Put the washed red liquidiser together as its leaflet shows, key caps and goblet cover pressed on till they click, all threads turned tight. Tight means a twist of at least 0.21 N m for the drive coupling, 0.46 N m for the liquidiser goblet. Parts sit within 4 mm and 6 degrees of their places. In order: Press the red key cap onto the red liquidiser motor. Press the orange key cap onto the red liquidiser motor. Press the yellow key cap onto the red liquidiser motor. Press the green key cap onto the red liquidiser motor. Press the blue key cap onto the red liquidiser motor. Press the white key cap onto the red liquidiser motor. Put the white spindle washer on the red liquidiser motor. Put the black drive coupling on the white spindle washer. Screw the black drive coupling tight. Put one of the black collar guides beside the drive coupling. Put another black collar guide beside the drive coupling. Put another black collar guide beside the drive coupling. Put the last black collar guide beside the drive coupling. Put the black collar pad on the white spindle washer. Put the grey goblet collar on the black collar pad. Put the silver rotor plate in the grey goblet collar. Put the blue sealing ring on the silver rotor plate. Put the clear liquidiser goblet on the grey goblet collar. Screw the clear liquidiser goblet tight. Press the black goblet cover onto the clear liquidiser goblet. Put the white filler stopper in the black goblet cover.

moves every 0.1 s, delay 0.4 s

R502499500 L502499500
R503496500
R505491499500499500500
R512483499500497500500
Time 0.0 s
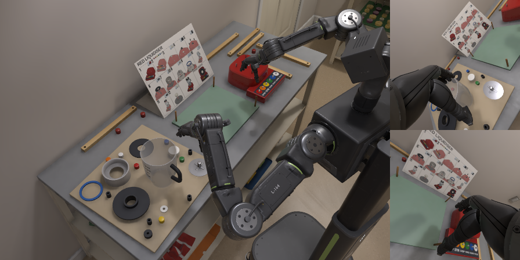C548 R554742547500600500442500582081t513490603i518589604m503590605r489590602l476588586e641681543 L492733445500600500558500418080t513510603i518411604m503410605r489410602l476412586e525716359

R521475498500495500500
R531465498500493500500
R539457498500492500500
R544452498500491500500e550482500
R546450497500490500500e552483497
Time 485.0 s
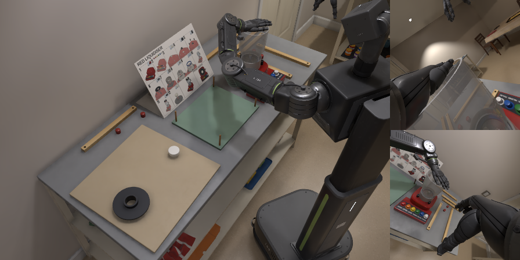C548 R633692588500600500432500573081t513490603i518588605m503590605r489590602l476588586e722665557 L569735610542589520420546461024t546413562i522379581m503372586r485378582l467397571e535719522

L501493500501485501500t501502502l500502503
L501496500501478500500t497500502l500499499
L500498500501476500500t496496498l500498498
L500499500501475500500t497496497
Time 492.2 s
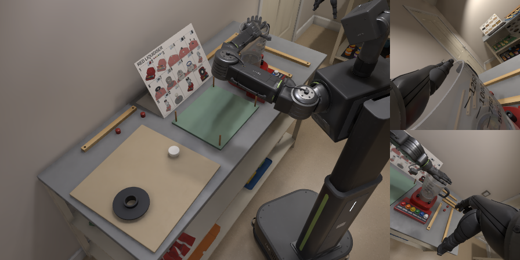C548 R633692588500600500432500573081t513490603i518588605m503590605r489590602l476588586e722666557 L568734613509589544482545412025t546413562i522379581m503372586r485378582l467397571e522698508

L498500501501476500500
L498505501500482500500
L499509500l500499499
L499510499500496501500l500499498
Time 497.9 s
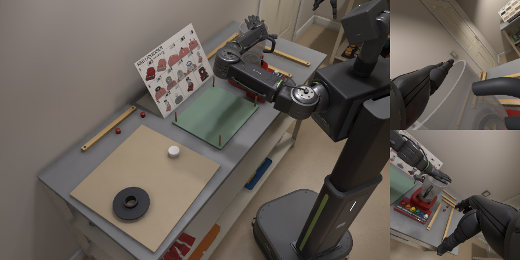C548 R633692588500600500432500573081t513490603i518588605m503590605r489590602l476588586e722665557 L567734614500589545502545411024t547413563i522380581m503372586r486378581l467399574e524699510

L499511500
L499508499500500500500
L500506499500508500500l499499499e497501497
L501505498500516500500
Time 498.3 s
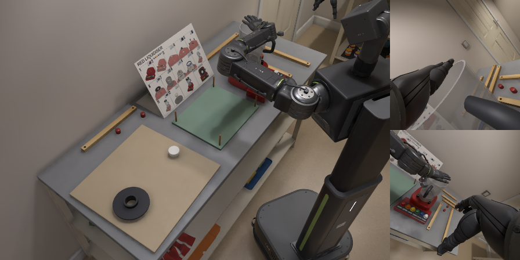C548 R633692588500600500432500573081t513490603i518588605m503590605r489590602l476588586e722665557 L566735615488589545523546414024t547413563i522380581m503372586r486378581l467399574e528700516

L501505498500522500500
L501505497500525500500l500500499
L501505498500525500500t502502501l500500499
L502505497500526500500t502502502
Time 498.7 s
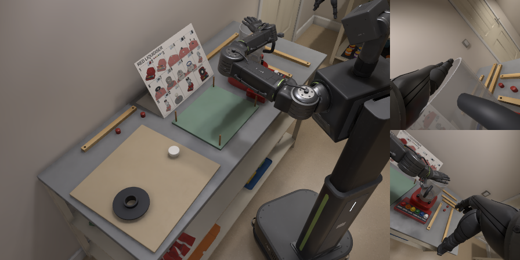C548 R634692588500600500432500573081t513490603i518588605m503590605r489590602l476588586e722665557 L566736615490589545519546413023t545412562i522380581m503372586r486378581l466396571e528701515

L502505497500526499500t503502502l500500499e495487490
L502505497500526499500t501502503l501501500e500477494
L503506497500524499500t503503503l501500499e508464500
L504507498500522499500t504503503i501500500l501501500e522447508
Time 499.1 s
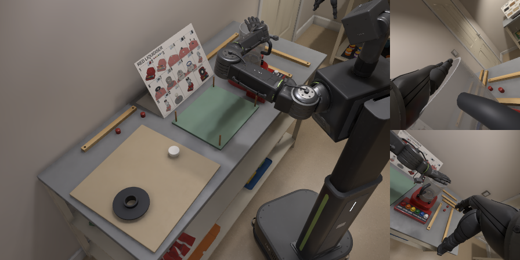C548 R633692588500600500432500573081t513490603i518588605m503590605r489590602l476588586e722665557 L567736614500589546498546411023t545411561i522380581m503372586r486378581l466396571e525700512

L502505499501520500500t504503503l501500498e540433516
L498504500501520500500t504503503l501500498e543444519
L497504500501522500500t505504503l501499497e531472517
L498505499500524500500t505504503l501499497e514499514
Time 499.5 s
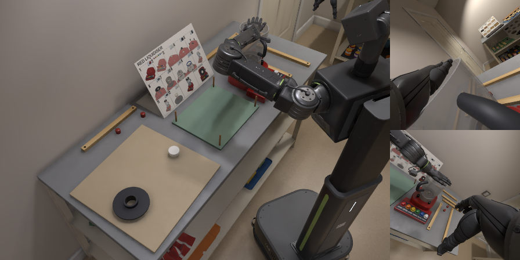C548 R633692588500600500432500573081t513490603i518588605m503590605r489590602l476588586e722665557 L569736613515589543471546416023t544411561i522379581m503372586r486378581l466396570e526688510

L499505496500526500500t505504503l500498496e504512512
L499505494500526501500l500498497e501518513
L500505494500526501500l500500499e500524514
L501505495500526501500l499500499e499529515
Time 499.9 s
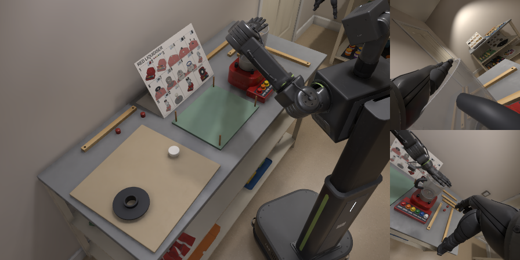C548 R634692588500600500432500573081t513490603i518588605m503590605r489590602l476588586e722666557 L569736613523588540456547423024t545412562i523379581m503372586r486378581l466396571e536674514

L500505495500526500500l499501501e501533517
L500505495500526500500t505504504e503536518
L499505495500523500500e505535518
L500506496500516500500t506505504e505527514
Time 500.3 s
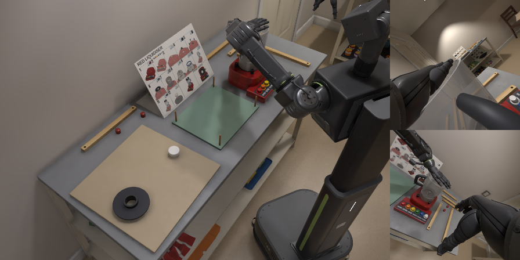C548 R633692588500600500432500573081t513490603i518588605m503590605r489590602l476588586e722665557 L569736612533589532436546439024t545412562i523379581m503372586r486378581l467396570e538677517

Le504516508
hold
Lt507505504
Ll500501500
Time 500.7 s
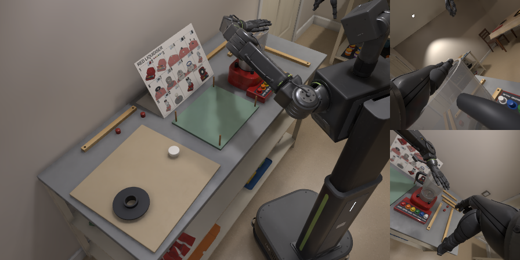C548 R633692588500600500432500573081t513490603i518588605m503590605r489590602l476588586e722665557 L569736610541589521421546459024t545412562i523379581m503372586r486378581l466396571e539689523

L500505498501501501500l500501499
L500501498t507506503l500501499
L500495498t508506504l500500499e497503499
L500493499500495501500l500500498e491499492
L500494500500488501500l499499497
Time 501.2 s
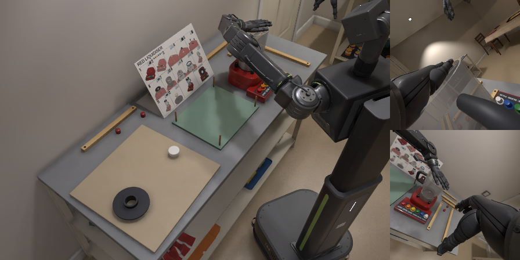C548 R633692588500600500432500573081t513490603i518588605m503590605r489590602l476588586e722665557 L569736610542589520420546461024t545412562i523379581m503372586r486378581l466396571e539690524

L500495500501481500500t505504502l499498496
L501497500501477500500t503502500l500499498
L501498500501476500500t502502500
L501499501501475500500t502501499l500499499
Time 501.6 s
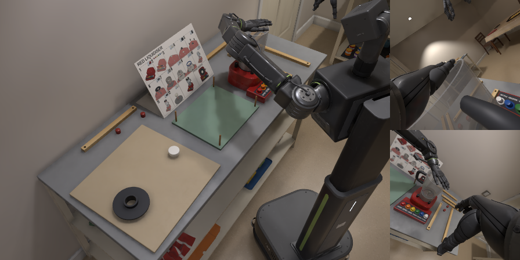C548 R633693588500600500432500573081t513490603i518588605m503590605r489590602l476588586e722666557 L569735610541589520421545459027t550415564i523379581m503372586r486378581l467397572e538690523

L500499502501475500500t499498498l500499499
L500499502501475501500t496496499
L499499502500475501500t496496498l499499498
L500499501500476500500t494497499
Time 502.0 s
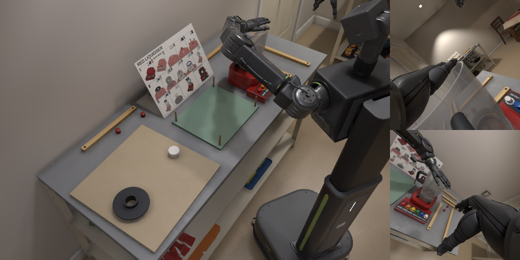C548 R633692588500600500432500573081t513490603i518588605m503590605r489590602l476588586e722665557 L569734611534589531435546439030t554418565i523379581m503372586r486378581l467397572e532684515

L499499501500476500500t495497499
L499499501501476500500l500499499
L499500501500475500500
L499500501500475500500
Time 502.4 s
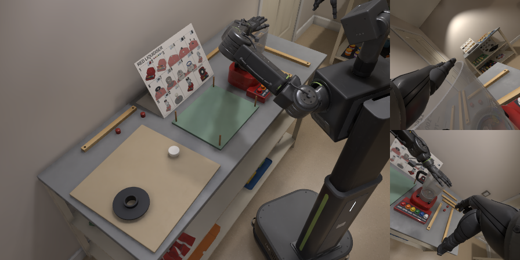C548 R633692588500600500432500573081t513490603i518588605m503590605r489590602l476588586e722665557 L569734613524589539452546425026t551415563i523379581m503372586r486378581l466396571e531680512

L499499501500475501500t501500500l500499498
L498499501500475501500e508499508
L498499501501475501500
L498500501500475500500t498499500l500499499e504510511
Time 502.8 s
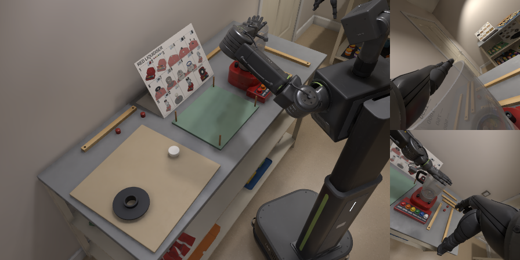C548 R633692588500600500432500573081t513490603i518588605m503590605r489590602l476588586e722665557 L568735614512589544477546414024t547412562i523379581m503372586r486378581l466396571e532677511

L498500500500476500500t497499500
L498500500500476500500e508509515
L498504500500481501500t499500500l499499498
L499508500t501501500
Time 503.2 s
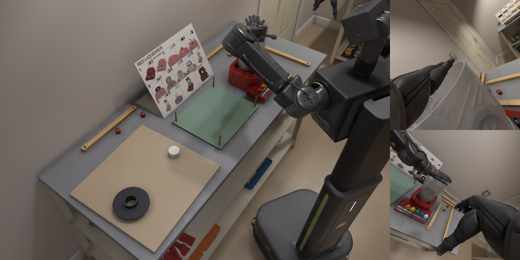C548 R633692588500600500432500573081t513490603i518588605m503590605r489590602l476588586e722666557 L567734615501589546499546411025t548413562i523379581m503372586r486378581l467397572e534676512

L500510500
L499508500l500499499
L500505499501505500500l501503503
L501505498500513500500l500501501
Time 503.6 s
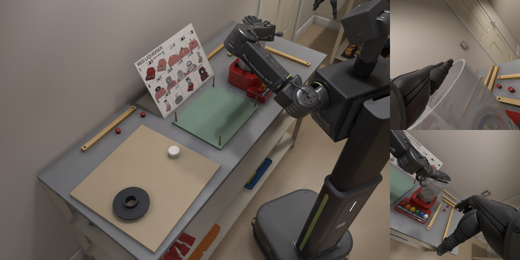C548 R633692588500600500432500573081t513490603i518588605m503590605r489590602l476588586e722665557 L566735615490589545521546414024t545412562i523379581m503372586r486378581l466396571e536678516

L501504498500520500500t500500501i499501501l500502502
L501505498500524500500t501500500l500501501
L502504498501525499500t501500500l501502502
L502504498501526499500t501500500r500501501
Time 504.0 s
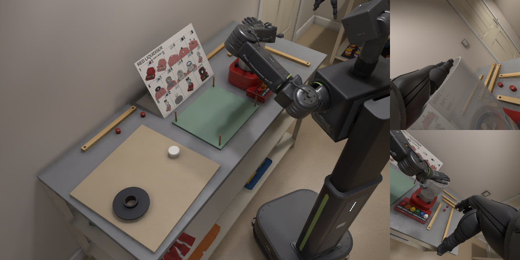C548 R634692588500600500432500573081t513490603i518588605m503590605r489590602l476588586e722665557 L566737615490589545519546413025t545413562i523379581m503372586r486378581l466396570e535680517

L502504498500526499500
L502504498500526499500t503501500i501501502
L502504497500526499500t504501500l501502502
L503504497501526499500
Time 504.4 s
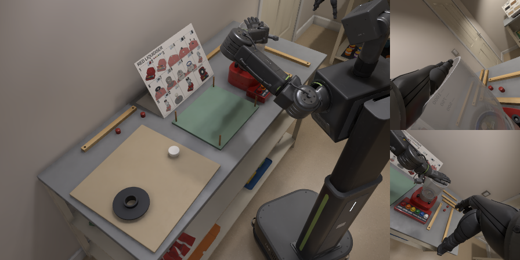C548 R633692588500600500432500573081t513490603i518588605m503590605r489590602l476588586e722665557 L567737614501589546496546411024t545412563i522379580m503372586r485378581l466396570e531681513

L503504497500526499500t504502500i500503503
L503505497500526500500t504501500i500504504l501503503e502507506
L503505496500526500500l501503504e503509508
L503505496500526500500i500502502e503513510
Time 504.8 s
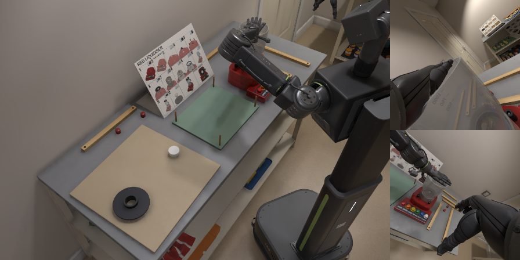C548 R633692588500600500432500573081t513490603i518588605m503590605r489590602l476588586e722665557 L568737614514589544472546416025t545412563i523378580m503371586r485378582l466396570e530680511

L503505495500526500500t505502499e504515512
L503504495500526500500t506502499e504519514
L503505495500526500500t505501499e504525516
L502505495499526500500l502503504e506528518
